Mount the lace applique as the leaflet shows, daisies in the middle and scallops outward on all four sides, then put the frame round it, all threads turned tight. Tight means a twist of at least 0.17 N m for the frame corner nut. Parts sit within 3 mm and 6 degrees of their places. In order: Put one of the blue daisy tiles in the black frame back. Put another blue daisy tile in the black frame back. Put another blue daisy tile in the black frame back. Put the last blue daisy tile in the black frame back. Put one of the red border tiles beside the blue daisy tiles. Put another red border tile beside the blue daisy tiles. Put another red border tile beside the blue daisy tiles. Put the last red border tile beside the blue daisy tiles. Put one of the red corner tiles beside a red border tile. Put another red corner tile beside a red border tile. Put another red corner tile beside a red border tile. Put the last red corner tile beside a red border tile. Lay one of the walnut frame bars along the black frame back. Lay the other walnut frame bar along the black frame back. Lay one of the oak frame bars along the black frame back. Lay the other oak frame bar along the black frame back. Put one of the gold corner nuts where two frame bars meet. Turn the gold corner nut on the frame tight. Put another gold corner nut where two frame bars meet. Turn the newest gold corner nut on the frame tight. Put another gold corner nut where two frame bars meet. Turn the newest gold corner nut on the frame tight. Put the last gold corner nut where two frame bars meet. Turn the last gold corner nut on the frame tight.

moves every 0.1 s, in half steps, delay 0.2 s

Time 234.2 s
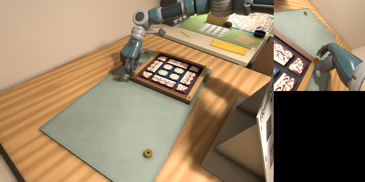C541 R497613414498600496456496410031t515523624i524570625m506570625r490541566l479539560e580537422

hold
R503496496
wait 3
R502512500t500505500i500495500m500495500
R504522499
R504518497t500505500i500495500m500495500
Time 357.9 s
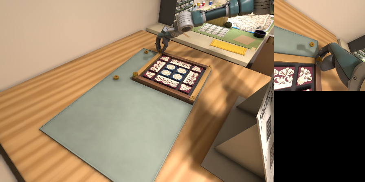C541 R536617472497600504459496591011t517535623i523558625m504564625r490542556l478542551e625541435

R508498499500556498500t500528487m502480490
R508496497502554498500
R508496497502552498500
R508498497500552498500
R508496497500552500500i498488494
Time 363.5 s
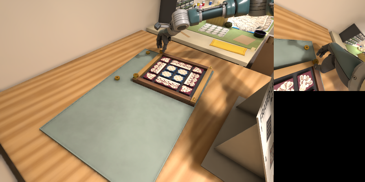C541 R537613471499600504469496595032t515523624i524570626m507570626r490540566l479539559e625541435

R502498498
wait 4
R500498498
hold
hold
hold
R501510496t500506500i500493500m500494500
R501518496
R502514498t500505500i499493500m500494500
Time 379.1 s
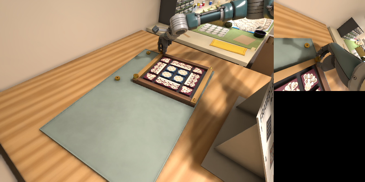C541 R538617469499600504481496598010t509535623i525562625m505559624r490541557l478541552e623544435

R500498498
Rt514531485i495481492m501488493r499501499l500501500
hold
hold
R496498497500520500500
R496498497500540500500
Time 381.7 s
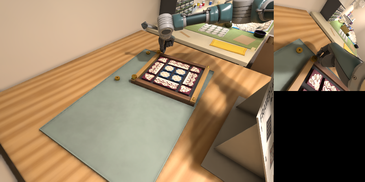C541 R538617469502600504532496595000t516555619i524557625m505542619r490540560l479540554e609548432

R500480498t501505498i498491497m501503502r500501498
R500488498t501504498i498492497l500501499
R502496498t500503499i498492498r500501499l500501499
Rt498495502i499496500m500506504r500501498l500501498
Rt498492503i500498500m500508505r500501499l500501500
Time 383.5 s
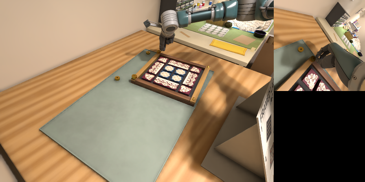C541 R538613469500600504500496600005t516539623i525562626m505556625r490541562l478540556e622544435

R500496498500468502500i498502500m501505500r500500502
Rt500499501l500500501
Rr500499501
R502498498500500500500i500499500
hold
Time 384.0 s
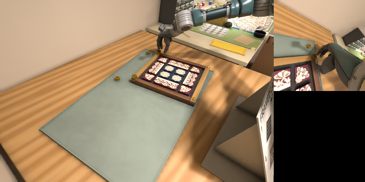C541 R538613469498600504458496591034t514522624i524571626m506571626r490541565l478539559e629541435

hold
R488498498500518500500
R471500496500542500500e439518496
R471500494500538500500
R485498496502518500500
hold
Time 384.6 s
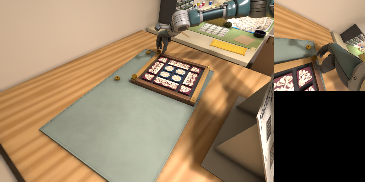C541 R534614469499600504476496597033t515523624i524570626m506571626r490540566l478539559e621543435

hold
R502508498t500501500i500497500m500498500
R501518496t500505500i500493500m500494500
R501516496
Rt500505500i500493500m500494500
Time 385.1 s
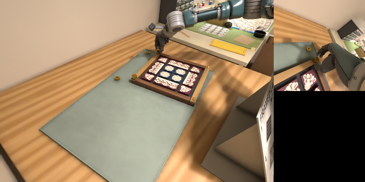C541 R533615469499600504480495598031t515523624i524568626m506570626r490540566l478539559e620544435

R502498498t500505500i500499499m500499499
Rt500504500m500500499
Rt500504500i499500499
Rt500505500
Rt501510497i499493498m500494498r500500499l501500499
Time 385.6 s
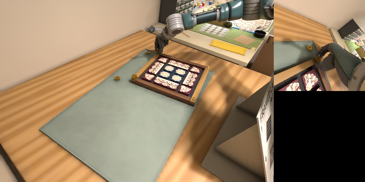C541 R533616469499600505479495598020t515531625i524565625m506566625r490540566l478539559e620545435

Rt502521492i498487496m500488495r500500497l501501498
R502498498500502500500t504529487i497483494m499484493l501500497
R500496498500506500500t503522491i498487496m499489495r500500497l501500497
R500496498500512500500r500500497
R502496498500516500500t502521492r500500497l500500498
R502496498500524500500m501491497r500500497l500500498
R500496498500530500500
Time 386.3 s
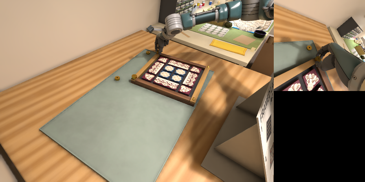C541 R533617469499600504487496599015t514534624i525564625m505563624r490540561l479539555e618545434

R500496498502532500500t504521492r500501497l500501498
R502496498502530500500t506523491i497487496m499489496
R502496498500520500500t507526489i497486495m499487494
Rt509529487i496484494m499485493r500501499l500501499
Rt510530486i496484494m500484493
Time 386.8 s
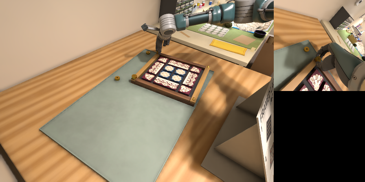C541 R533616469500600504512496599014t511534623i525562625m506564625r490541557l479540552e611548433

Rr500501499l500501499
Rt511530486r499501499l500501499
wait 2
R504498497500514500500
R504498497500526500500t512530486
R502496498500520498500
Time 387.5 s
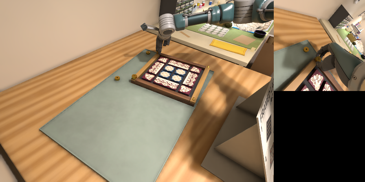C541 R533616469500600504512496599013t511535623i525562625m506564625r489543556l478542551e611548433

R504496497
Rt514530485i496483493
hold
hold
R504498497500488500500t508516495i497492498m499491497
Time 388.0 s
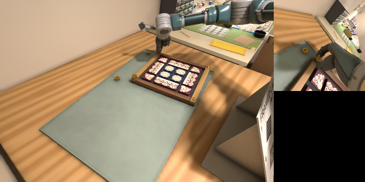C541 R533616469501600504524496597013t510535623i526562625m507564625r489543556l478542551e608549432

R504496497500476500500t499500500i499500500m500499500e521488507
R504496497500472500500t500499500i500501500m500501500
R504498499500476500500t500499500i500501500m500502500
R502498498500482500500t500499500i500502500m500502500
R502496498500488500500t500499500i500502500m500503500
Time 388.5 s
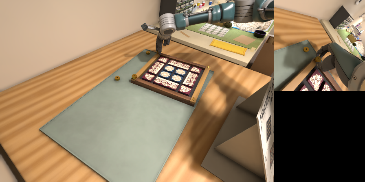C541 R533616469500600504506496600018t511532624i526564625m506566625r489543556l478542551e613547433

R500492498500492502500t501492500i499507500m500506500r500500503l501499503
R502486498500494502500t503491500m500503500r500499504l500499503
R502472498t503494500i498503500r501497504l501498506
R499458496t503498501i499500500r500499505l500499503
R499438496r500499505l500500503
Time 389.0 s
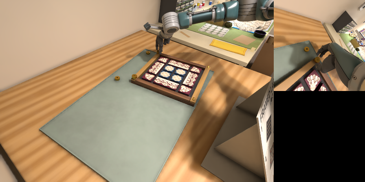C541 R534613469500600504499496600033t513523624i525571625m506571625r490541560l478540555e616545434

R502422498t501500500r500500504l500500502
R502416498
R499422496l501500501
R502450498r500500501l501500501
R502476498e498488502
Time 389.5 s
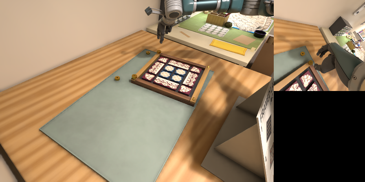C541 R533596469499600504499496600032t515523624i524570625m506571625r490540565l478540558e617541435

hold
Rl500499501
hold
hold
B499498500
B496491500
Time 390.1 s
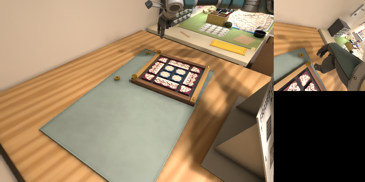C541 R533591469500600504499496600032t515523624i524570625m506571625r490540566l478539560e618538436

B492481500
R504500501500500500500 B487471500
B483464500
R504498497 B481459500
B480456500
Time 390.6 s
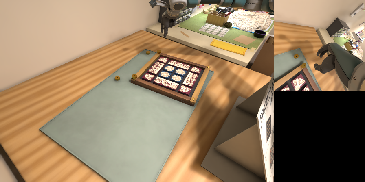C541 R540592476500600504499496600032t515523624i524570625m506571625r490540566l478539560e623538441

B481456500
B482459500
B484465500
B487472500
B491481500
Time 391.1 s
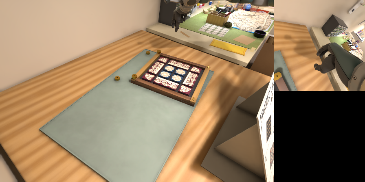C541 R558592494500600504499496600032t515523624i524570625m506571625r490540566l478539560e640538459

B496490500
hold
hold
hold
hold
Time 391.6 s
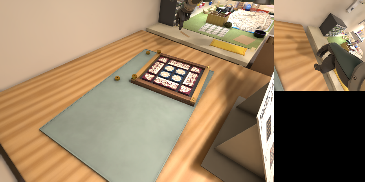C541 R563591499500600504499496600032t515523624i524570625m506571625r490540566l478539560e647538466

hold
hold
hold
hold
R502500498
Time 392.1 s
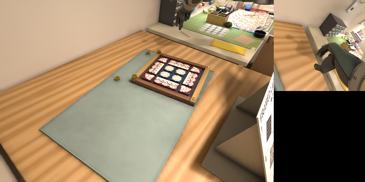C541 R563591500500600504499496600032t515523624i524570625m506571625r490540566l478539560e647538466

R502510498e500512500
R502526498e500530500
R502540498e500544500
R502544498e500548500
R502540498e500544500
R499526496e498532500
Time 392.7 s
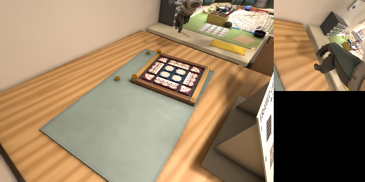C541 R563599500500600504499496600032t515523624i524570625m506571625r490540566l478539560e647546466

hold
R502500498
R502498498
hold
hold
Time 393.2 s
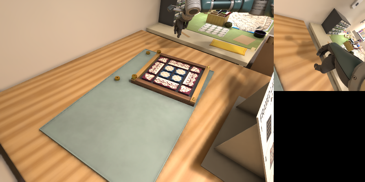C541 R563603500500600504499496600032t515523624i524570625m506571625r490540566l478539560e647550466

R485498482500496500500
R467498462500492500500
R448498442500486500500
R434498432500480500500
R425498421500474500500
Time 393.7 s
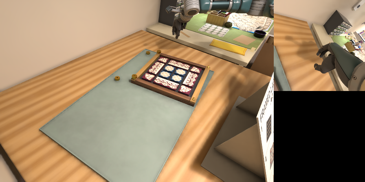C541 R557603493500600504493496600032t515523624i524570625m506571625r490540566l478539560e643551465

R418498414500470500500
R413500409500466500500e441504482
R413500409500462502500
R415498410500460502500
R415498410500458500500
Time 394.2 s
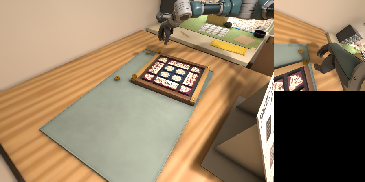C541 R534604470499600504465496593032t515523624i524570625m506571625r490540566l478539560e627554461

R413498411500456500500
R413498409500456502500e437502466
R415498410500458502500e439498464
R415498410500458502500
R415500410500458502500
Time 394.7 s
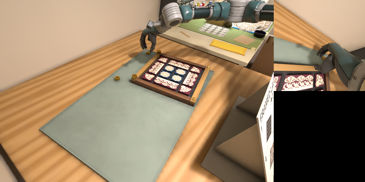C541 R513603449498600503434496575032t515523624i524570625m506571625r490540566l478539560e613555454

R415500410500460502500
R415504410500464500500
R420512414500468500500e432500428
R432526426500474502500e445504433
R446538443500480502500
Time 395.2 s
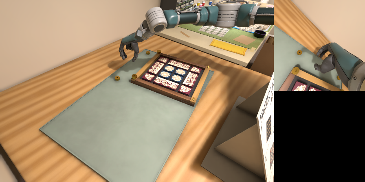C541 R488605422497600502410497544032t515523624i524570625m506571625r490540566l478539560e592556436

R467546464500486502500
R483544480500490502500
R495530493
R499514496
R501504496
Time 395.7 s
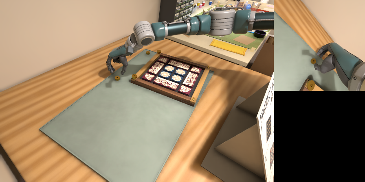C541 R479615414496600502405496532032t515523624i524570625m506571625r490540566l478539560e585560425

hold
hold
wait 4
R501510496
R503520494
R503526494500498500500
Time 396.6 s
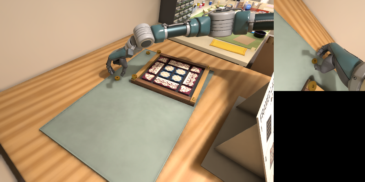C541 R479616413496600502405496532032t515523624i524570625m506571625r490540566l478539560e585561424

R502524498
R502518498
R502510498
R502506498
hold
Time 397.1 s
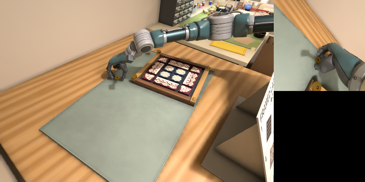C541 R479622413496600501405496531032t515523624i524570625m506571625r490540566l478539560e585563423

hold
Rt500502500i500497500m500497500
R504498497t500504500i500495500m500495500
Ri500495500m500495500
Rt500504500i500495500m500495500
Rt500503500i500495500m500495500
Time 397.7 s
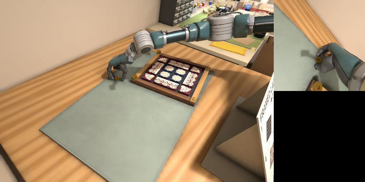C541 R479623413496600501405496531026t515526624i524567625m506567625r490540566l478539560e586563423

Rt500503500i500495500m500495500
Rt500499500i500495500m500499500
Ri500494500
Rt501503500i499499500m500497499
Rt501510498i499499499m500495498r500500498l500501498
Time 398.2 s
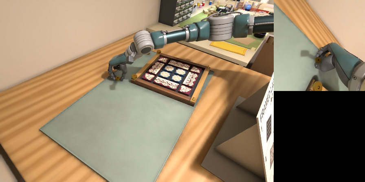C541 R479623413496600501405496531019t515527624i524560626m506562626r490540566l478539560e586563423

Rt501509498m500496499r500500497l501500497
Rt501509498i499497499r500500497l501501497
Rm500495498r500500497l501501497
Rt500508498r500500497
R502494498i500496498r500500497l500500498
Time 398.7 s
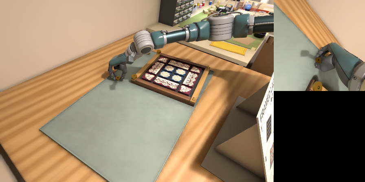C541 R479623413496600501405496531017t515529624i524560626m506562626r490540563l479540557e586563423

R502476498r500500497l500500498
R503454496500494500500t500509498l500500498
R520436487500470500500i499497499r500501497l500501498e520472542
R540432481500446500500l500501498
R559448472500430500500t500510497
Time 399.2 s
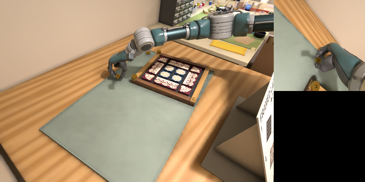C541 R480617412496600501404496527017t515528624i524559625m507561626r490540559l479540553e587560428

R570472464498422500500t500511497i499496499m499494497r500501499l500501499
R572488462498420500500
R568496465498420500500r499501499
R566500465500418500500m500494498r499502499
R562500466500418500500
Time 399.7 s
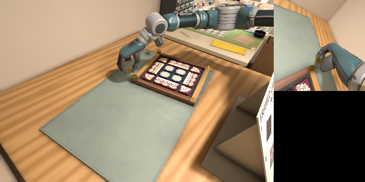C541 R496607405496600499407496462016t515529624i523560625m506561625r490542556l478542551e599560442

R560498466498418500500e497506496
R558498468498418498500
R558500468500418498500
R558500468500418500500
R558500468498420500500
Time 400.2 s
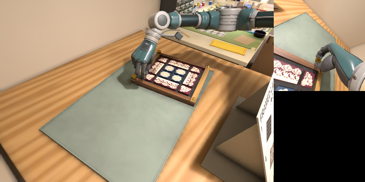C541 R512607397498600497458496409017t515529624i523560625m506562625r490543556l478542551e599563441

R558500468498420498500
R558500468500418498500e470492470
R558500466500418498500e470490470
R560500466500418498500e476494471
R564500465500418500500e478496475
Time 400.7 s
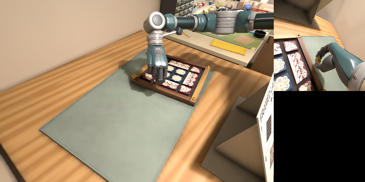C541 R528607390501600496530496405017t515529624i523560625m506562625r490543556l478542551e593562435

R566498463500418500500e479482481
R570498462502420500500e478460489
R573498460502422500500e479442493
R577500459500426498500e479438491
R566506465500438498500e482448488
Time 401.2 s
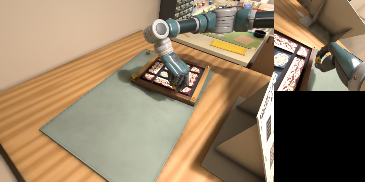C541 R545607381503600498587497450017t515529624i523560625m506562625r490543556l478542551e588554432

R549512473500454498500e486472486
R530510484500476498500
R515504492
R508502497
hold
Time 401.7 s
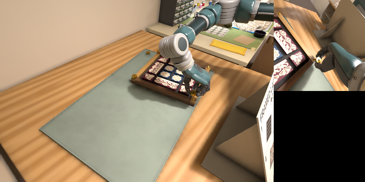C541 R558609375504600499599496490017t515529624i523560625m506562625r490543556l478542551e586547430

hold
hold
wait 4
R502500498t500515496i499494498m500491496
R504504501500500502500t500516495i499493498
R507506505498500502500t500517495m499490496
